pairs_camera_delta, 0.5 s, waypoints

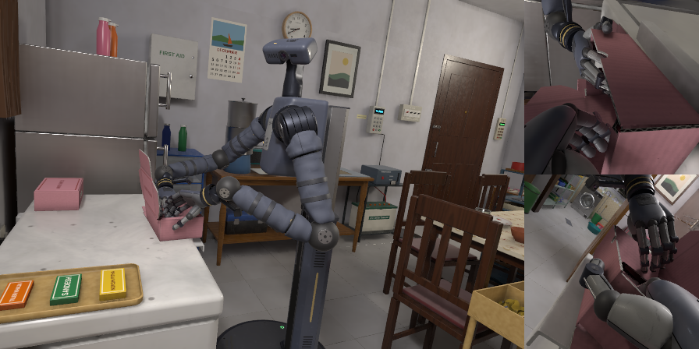R -337 171 1251, 5 98 -18, 41 -18 -90, 9, tips 77 80 72, 21 102 125, 1 106 126, -12 106 122, -32 102 103. L -282 149 1068, -73 67 -15, 46 32 -83, 51, tips 15 -14 124, 21 -80 126, 4 -80 125, -12 -81 122, -27 -83 109. Base. Camera 1281, 10 -98 -19

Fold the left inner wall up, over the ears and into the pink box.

R: position x=+0 y=+6 z=+3 rotation rx=+1.2 ry=-0.1 rz=-0.1 grip=+3 thumb thumb_x=-1 thumb_y=-1 thumb_z=+0 index index_x=-1 index_y=+8 index_z=-3 middle middle_x=+9 middle_y=+1 middle_z=-2 ring ring_x=+0 ring_y=+0 ring_z=+0 little little_x=+0 little_y=+1 little_z=-1 | L: position x=+1 y=+12 z=-3 rotation rx=+2.9 ry=+2.1 rz=-5.4 grip=-8 thumb thumb_x=+0 thumb_y=-5 thumb_z=+0 index index_x=+1 index_y=+1 index_z=+0 middle middle_x=+0 middle_y=+5 middle_z=+0 ring ring_x=+0 ring_y=+5 ring_z=+0 little little_x=+0 little_y=+7 little_z=+0 | base forward=+0 left=+0 turn_left=+0.0
